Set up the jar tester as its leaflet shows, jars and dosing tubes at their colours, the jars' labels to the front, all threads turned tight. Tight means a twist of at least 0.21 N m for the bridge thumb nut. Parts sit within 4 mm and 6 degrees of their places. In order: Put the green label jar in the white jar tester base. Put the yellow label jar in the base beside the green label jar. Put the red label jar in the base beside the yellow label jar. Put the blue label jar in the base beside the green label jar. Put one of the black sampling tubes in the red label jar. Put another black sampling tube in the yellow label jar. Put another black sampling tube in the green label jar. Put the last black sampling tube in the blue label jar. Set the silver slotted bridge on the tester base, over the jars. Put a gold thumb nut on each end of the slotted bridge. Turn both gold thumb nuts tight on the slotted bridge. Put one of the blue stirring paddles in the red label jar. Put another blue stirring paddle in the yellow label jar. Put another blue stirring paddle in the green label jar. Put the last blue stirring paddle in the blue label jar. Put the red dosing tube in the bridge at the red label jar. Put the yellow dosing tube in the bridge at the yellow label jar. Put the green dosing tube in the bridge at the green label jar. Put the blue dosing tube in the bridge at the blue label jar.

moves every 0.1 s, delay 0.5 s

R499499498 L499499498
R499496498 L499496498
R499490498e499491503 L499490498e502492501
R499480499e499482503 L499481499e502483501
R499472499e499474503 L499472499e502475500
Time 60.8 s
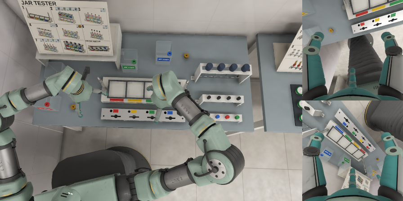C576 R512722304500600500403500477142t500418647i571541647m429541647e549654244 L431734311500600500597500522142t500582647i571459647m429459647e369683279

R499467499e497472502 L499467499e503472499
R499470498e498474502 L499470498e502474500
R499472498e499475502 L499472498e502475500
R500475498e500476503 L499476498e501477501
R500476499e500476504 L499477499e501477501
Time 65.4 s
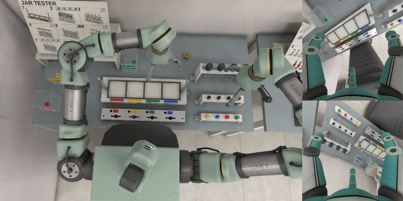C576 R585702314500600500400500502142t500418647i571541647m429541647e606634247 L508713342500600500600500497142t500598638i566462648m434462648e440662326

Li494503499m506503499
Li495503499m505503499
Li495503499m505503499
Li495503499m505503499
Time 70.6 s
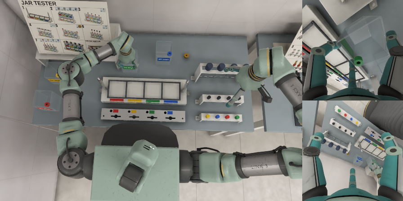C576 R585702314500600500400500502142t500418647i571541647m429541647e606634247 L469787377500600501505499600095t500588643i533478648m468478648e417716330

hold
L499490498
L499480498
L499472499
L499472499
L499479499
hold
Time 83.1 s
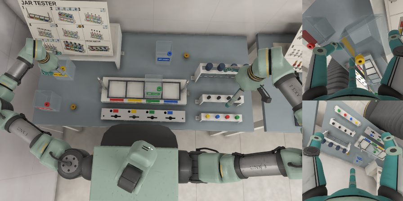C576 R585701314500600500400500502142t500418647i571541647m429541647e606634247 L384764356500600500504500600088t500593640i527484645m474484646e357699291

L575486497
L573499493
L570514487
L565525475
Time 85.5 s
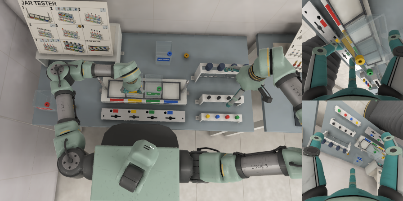C576 R585702314500600500400500502142t500418647i571541647m429541647e606634247 L478772335500600500503500600088t500593640i527484645m474484646e408712329

L500507497503500499500
L499508498
L499509498
L499509499501500500500
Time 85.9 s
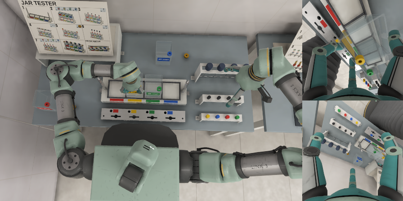C576 R585702314500600500400500502142t500418647i571541647m429541647e606634247 L478772335500600501503499600088t500593640i527484645m474484646e408712329

hold
L499502499
hold
hold
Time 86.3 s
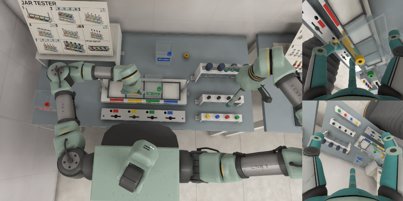C576 R585702314500600500400500502142t500418647i571541647m429541647e606634247 L478775334500600503503497600088t500593640i527484645m474484646e408714328

Lt500509495i513492501m487493501
Lt500514491i515491502m486492502
Lt500514490i516491502m484491502
Lt500512491i515492500m486492500
L499499499t500504498i507496500
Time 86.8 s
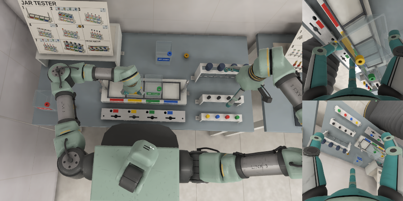C576 R585702314500600500400500502142t500418647i571541647m429541647e606634247 L478777334500600504503496600088t500593640i528484645m474484646e408716328

Lt500500501i502499499m496498499
Lt500500501i498501500m499501500
Lt500499501
Lt500498501m501501500
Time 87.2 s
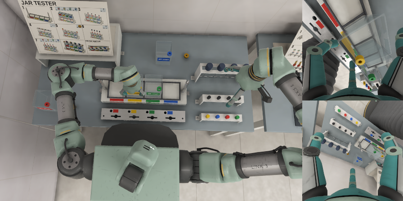C576 R585702314500600500400500502142t500418647i571541647m429541647e606634247 L478778334500600504503496600122t500608630i544475647m458475648e408716328

hold
Lt500497501
Lt500498501
hold
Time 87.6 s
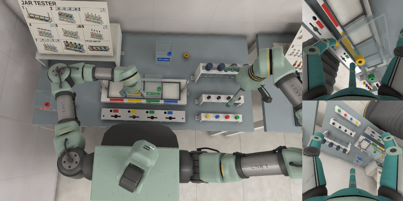C576 R585702314500600500400500502142t500418647i571541647m429541647e606634247 L478778334500600504503496600128t500610630i546473646m454473647e408716328

L499497499
L495485498
L487472497
L465470494
L442477490499500500500
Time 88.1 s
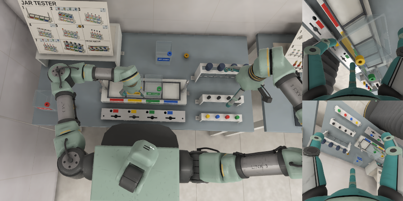C576 R585702314500600500400500502142t500418647i571541647m429541647e606634247 L478778334500600504503496600124t500606632i545474646m455474647e408716328

L426485488
L422488488
L421493488499501500500
L422496489
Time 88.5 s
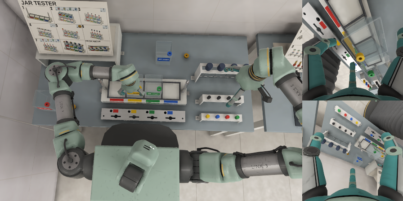C576 R585702314500600500400500502142t500418647i571541647m429541647e606634247 L476772334501600504503496600124t500606632i545474646m455474647e406713328

L422500491499501501500
L423503492
L422506491499501501500
L422507490
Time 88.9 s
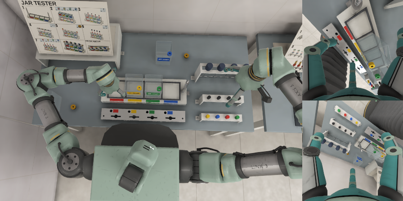C576 R585702314500600500400500502142t500418647i571541647m429541647e606634247 L446766330501600503503497600124t500606632i545474646m455474647e377706313

L422507489
L423507488
L423508486499501500500
L424509484
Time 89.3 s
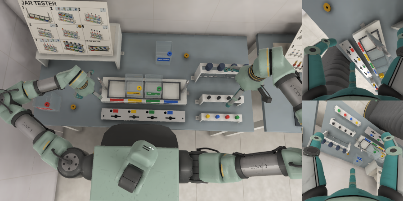C576 R585702314500600500400500502142t500418647i571541647m429541647e606634247 L418767327501600502504498600124t500606632i545474646m455474647e357704290

L424509483
L426509483500501501500
L435508485
L449507488
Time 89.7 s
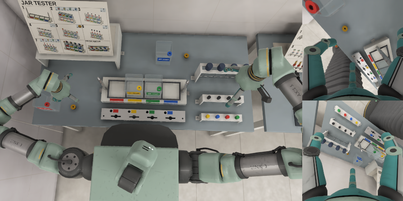C576 R585702314500600500400500502142t500418647i571541647m429541647e606634247 L389770323501600501505499600124t500606632i545474646m455474647e346702267

L470504492
hold
hold
hold
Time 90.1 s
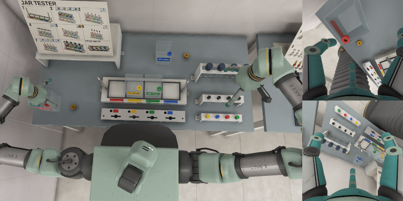C576 R585702314500600500400500502142t500418647i571541647m429541647e606634247 L365774317501600500506500600124t500606632i545474646m455474647e344701253

hold
hold
hold
hold
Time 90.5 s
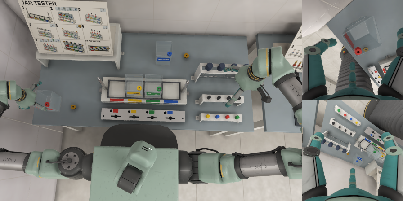C576 R585702314500600500400500502142t500418647i571541647m429541647e606634248 L354776315501600500507500600124t500606632i545474646m455474647e343700247

L502498499
hold
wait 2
L500511499
L500523499
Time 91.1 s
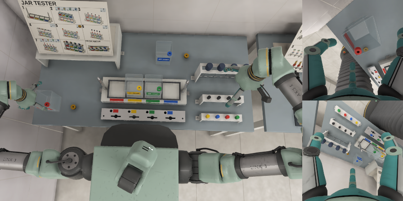C576 R585702314500600500400500502142t500418647i571541647m429541647e606634247 L354776315500600500506500600124t500606632i545474646m455474647e343700247

L500533499499501500500
L501531500
L501521499
hold
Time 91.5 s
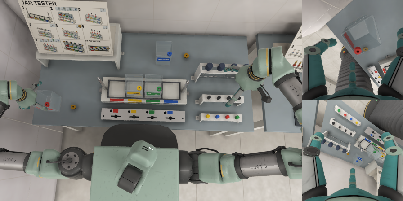C576 R585702314500600500400500502142t500418647i571541647m429541647e606634247 L355776315500600500506500600124t500606632i545474646m455474647e343700247

hold
hold
hold
Lt500486509i491505500m508505500
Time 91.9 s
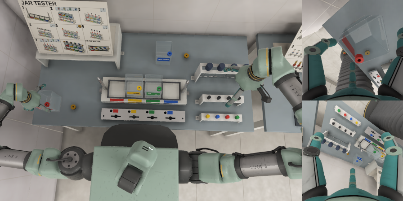C576 R585702314500600500400500502142t500418647i571541647m429541647e606634247 L355788315500600499507501600124t500606632i545474646m455474647e343702251

Lt500477513i487507500m513508500
Lt500478512i487507500m513508500
Lt500484507i490506500m510506500
Lt500481507i490507500m511507499
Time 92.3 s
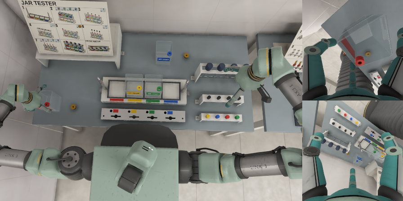C576 R585702314500600500400500502142t500418647i571541647m429541647e606634247 L355788315500600499507500600124t500606632i545474646m455474647e343702251

Lt500476508i490508499m512509498
Lt500474508m511509498
Lt500472507i491510498m509510498
Lt500474507i491512498m509512498
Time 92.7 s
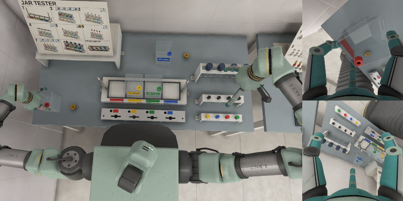C576 R585702314500600500400500502142t500418647i571541647m429541647e606634247 L355788315500600500507500600099t500589643i535478647m464479647e343702251

Lt500476507m509514498
hold
hold
L500491498
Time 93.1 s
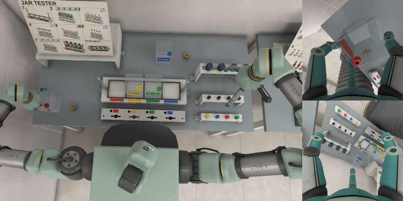C576 R585702314500600500400500502142t500418647i571541647m429541647e606634247 L355787315500600500507500600097t500584645i534475648m466475648e343702251

L500481498
L500473499
L501472499
L501479499
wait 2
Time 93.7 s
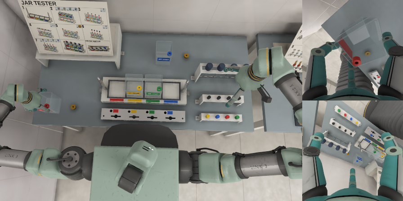C576 R585702314500600500400500502142t500418647i571541647m429541647e606634247 L355785315500600500507500600097t500582646i534473649m466473649e343701250

hold
L514484503
L528470507
L544455512501499500500
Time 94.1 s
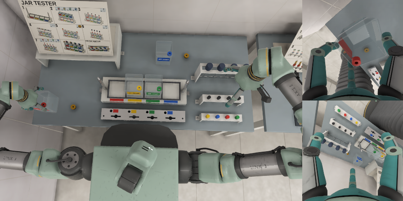C576 R585702314500600500400500502142t500418647i571541647m429541647e606634247 L355778315500600499507501600097t500582646i534473649m466473649e343700248

L552448514
L557444515
Re500500501 L558444515e508493542
L558444515500499500500e511489548
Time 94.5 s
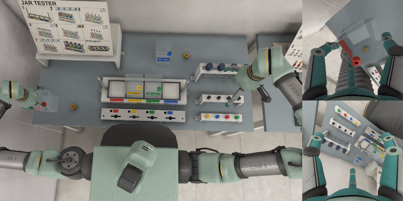C576 R584702314500600500400500502142t500418647i571541647m429541647e606634247 L359774316501600499507501600097t500582646i534473649m466473649e343700249

L557444515e516482553
L558445515500499500500
L560447515
L564452514
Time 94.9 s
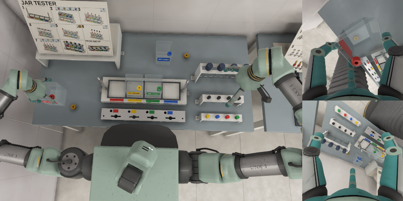C576 R585702314500600500400500502142t500418647i571541647m429541647e606634247 L378755322500600500506500600097t500582646i534473649m466473649e345699260

L568458514500499500500
L572467514
L575475513
L577484512
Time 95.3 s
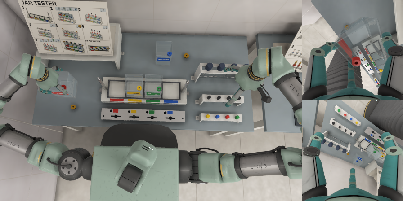C576 R585702314500600500400500502142t500418647i571541647m429541647e606634247 L399736328500600500505500600097t500582646i534473649m466473649e351692279

L575492510501499499500
L563505507
L546518505
L526530503
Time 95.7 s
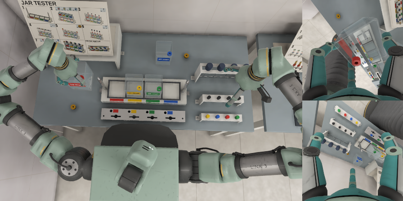C576 R585702314500600500400500502142t500418647i571541647m429541647e606634247 L425723334499600500504500600097t500582646i534473649m466473649e366684301

L511537501
L502541500
L499541499
L499541499e498532501
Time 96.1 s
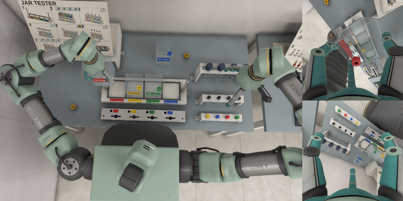C576 R585702314500600500400500502142t500418647i571541647m429541647e606634247 L449724337499600500503500600097t500582646i534473649m466473649e384684317

L499540499e498533499
L499541499e499533498
L499540498e498528497
L499540498
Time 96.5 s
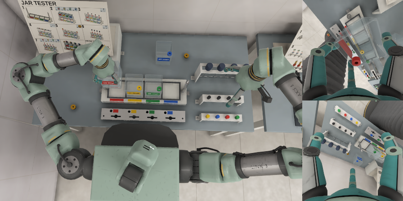C576 R585702314500600500400500502142t500418647i571541647m429541647e606634247 L452739338500600500503500600097t500582646i534473649m466473649e386695320

L498541497
L498538498
L498534498
L499522499
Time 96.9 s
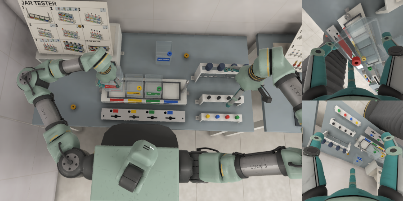C576 R585701314500600500400500502142t500418647i571541647m429541647e606633247 L452754338500600500503500600097t500582646i534473649m466473649e385706319

hold
L500500499
hold
hold
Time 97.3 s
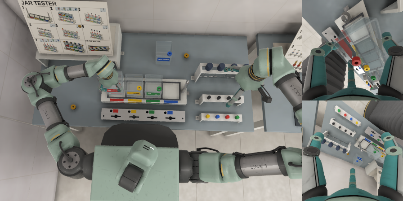C576 R585702314500600500400500502142t500418647i571541647m429541647e606634247 L452769338500600500503500600097t500582646i534473649m466473649e385715317

hold
hold
L498498499
hold
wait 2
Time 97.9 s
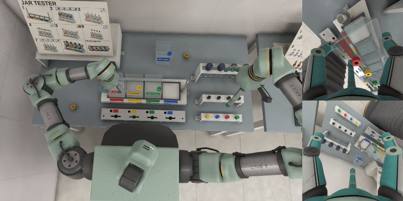C576 R585702314500600500400500502142t500418647i571541647m429541647e606634247 L452772338500600500503500600097t500582646i534473649m466473649e385717317

L500500500501500500500
L501502500
L501505500501500501500
L500507500
L499508499
L499508499
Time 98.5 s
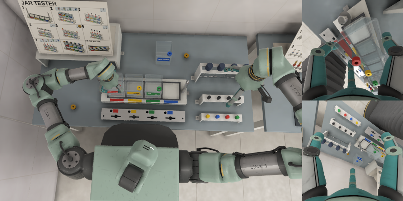C576 R585702314500600500400500502142t500418647i571541647m429541647e606634247 L451772338500600501503499600097t500582646i534473649m466473649e384717317

hold
L499501499
hold
hold
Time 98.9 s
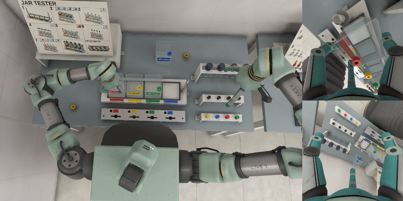C576 R585702314500600500400500502142t500418647i571541647m429541647e606634247 L452775338499600501503499600097t500582646i534473649m466473649e385719317

Lt500510497i511494500m489494500
Lt500517491i516492499m484492499
Lt500522487i516494499m484494499
L500500499t500522485i511498498m489498498
Lt500510494i500504499m500504499
Lt500504498i496506499m504505499
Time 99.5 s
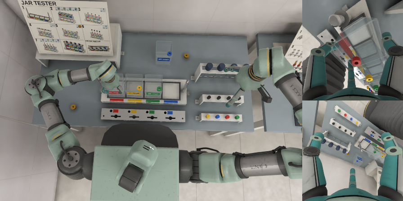C576 R585702314500600500400500502142t500418647i571541647m429541647e606634247 L452777338499600501503499600097t500582646i534473649m466473649e385720317

Lt500501500m504505500
Lt500500499m503503500
Lt500499500i498504499m502503499
L499499499t500498501i497505499m502503499
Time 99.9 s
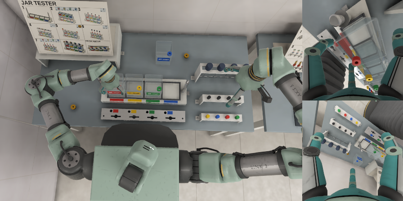C576 R585702314500600500400500502142t500418647i571541647m429541647e606634247 L452777338499600501503499600132t500604634i549467648m451467648e385720317

Lt500497502i496506500m502504499
Li497504500
Lt500499501i498502501
Li499500501m501500501
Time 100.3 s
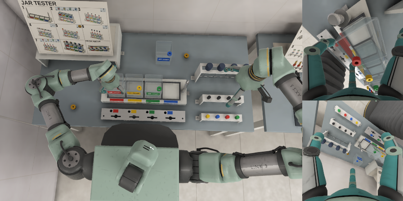C576 R585702314500600500400500502142t500418647i571541647m429541647e606634247 L452777338499600501503499600129t500609631i546472647m454472647e385720317

R500499498 Li500498501m500498501
R504499496 Lt500501499i501496501m500497501
R508500492 Li502496500m500497501
R513502488501499501500 Li503498500
R517504484501499502500e516515485 Li501501499m500501500
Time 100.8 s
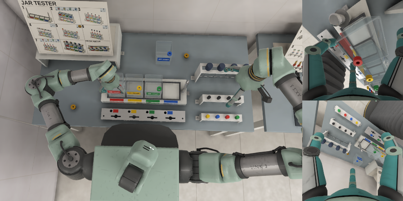C576 R585702314500600500400500502142t500418647i571541647m429541647e606634247 L452777338499600501503499600122t500605633i544476647m455475646e385720317

R522506481501499502500e520520483
R524509479500498503500e522525481 Li499502499m500502499
R524513477500497503500e523529480
R522518476500495504500e524535480
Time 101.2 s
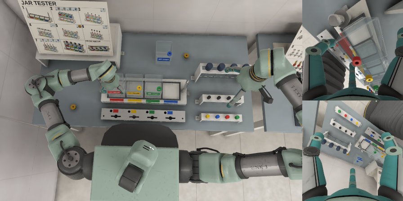C576 R587702313500600500400500503142t500418647i571541647m429541647e607634246 L452777338499600501503499600126t500606632i545472648m455472647e385720317

R519522477500494505500e525540481 Li500501500
R515527479499492506500e525545485 Lm499501500
R511531482499490506500e524550491 Li500502501m499502500
R505534485499487505500e523553496
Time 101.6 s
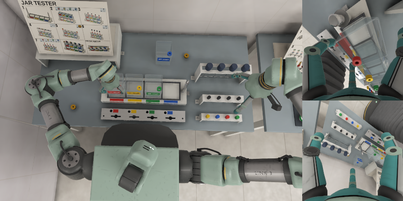C576 R594704307497600501400497501142t500418647i571541647m429541647e614641238 L452777338499600501503499600126t500606632i546473647m455473647e385720316

R499535491500484505500e521556503 Li499503501m499503500
R492534496500482505500e519557511
R486533502501480505500e515556520 Li498502500
R481530507501478503500e512553528 Li498501499
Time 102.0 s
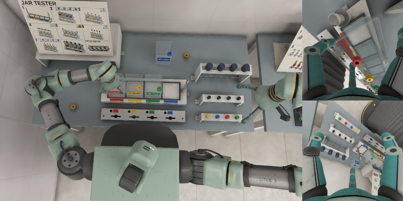C576 R602714299489599501401489492142t500418647i571541647m429541647e625661229 L452777338499600501503499600125t500606632i546473646m455473647e385720316

R476527511502477502500e509549535 Li498500498m500500499
R473522515502476500500 Lm500499500
R471517518503475499500 Li500499498m501498500
R470512519504475498500e497531548 Li501499499m501498500e501499501
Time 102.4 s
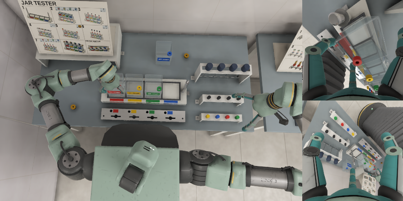C576 R602727296482598498406482472142t500418647i571541647m429541647e632681231 L452777338499600501503499600125t500606632i545475647m454475647e385720316

R470507519504476497500e494521549 Li503499501m501499501
R471502519505477495500e492513547 Li504500502
R473499518505479494500e489507547 Li502502502m500501500
R475497517505481494500e489504542 Li500503503m500502500
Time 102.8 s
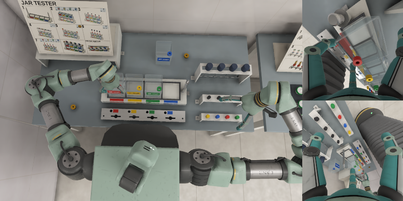C576 R593737301481598495418481446142t500418647i571541647m429541647e634697244 L452777338499600501503499600124t500606632i544474646m454474646e385720316

R477495515504483494500 Li498504502
R480494512504485494500 Li496505501
R484494510503487494500 Li495505499m500502499
R488494507503490495500 Li496503498m500503499
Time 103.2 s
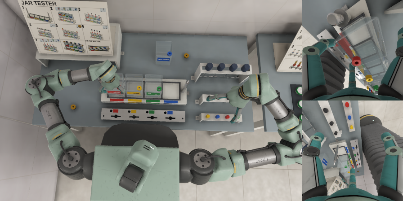C576 R584740307486599494435486425142t500418647i571541647m429541647e633703257 L452777338499600501503499600126t500606632i546472646m455472647e385719317

R491495505502493497500 Li498500498m500501500
R494496502501496498500 Li500498497m500499500
Li501497497
Li503496498m500498501
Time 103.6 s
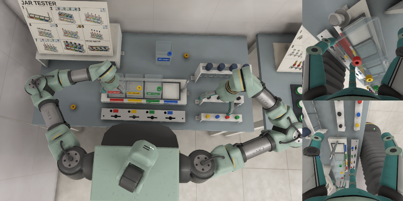C576 R576739314496600498455496411142t500418647i571541647m429541647e628703273 L452777338499600501503499600125t500606632i546474648m455473647e385719317

R499499499 Li504497500
Li502500501
Li500502502m500501500
hold
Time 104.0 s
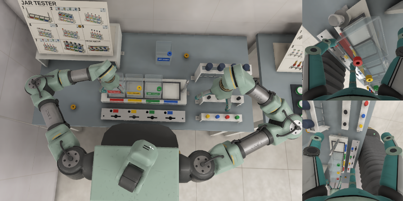C576 R573738316500600500462500407142t500418647i571541647m429541647e626702277 L452777338499600501503499600124t500606632i544475646m455474646e385719317

hold
R499498499 Li498502501m500502499
R499497498 Li498503501m500503499
Li497503501
Li497503501m500503499
